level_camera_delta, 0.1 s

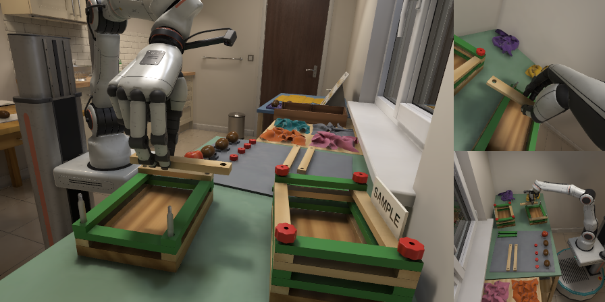R -109 173 477, 1 100 1, -22 1 -97, 20, tips 21 46 176, 33 86 178, 9 86 178, -14 60 80, -31 59 72. Base. Camera 347, 1 32 95, 100 -4 0

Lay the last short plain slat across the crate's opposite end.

R459506466499499500485t504536486i497482493m499483493r500500500l501500500 B500500500
